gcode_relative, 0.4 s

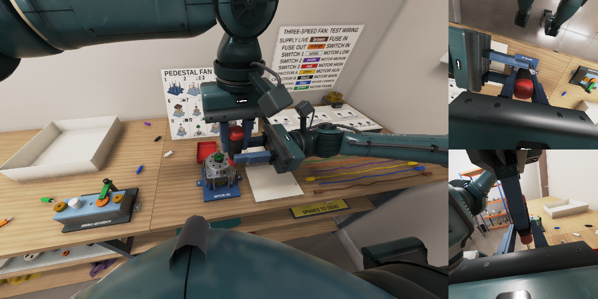R 327 -79 241, 0 100 1, 100 0 1, 31. L 328 -72 263, 0 -1 -100, -3 100 -1, 29. Base. Head -10 45. Camera 110 -13 472, 70 -12 -71, -17 -99 0

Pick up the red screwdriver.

T1 G91 G1 X0.0 Y0.0 Z0.0 A0.0 B0.0 C0.0 S48.4
T2 G91 G1 X0.0 Y0.0 Z0.0 A0.0 B0.0 C0.0 S0.1
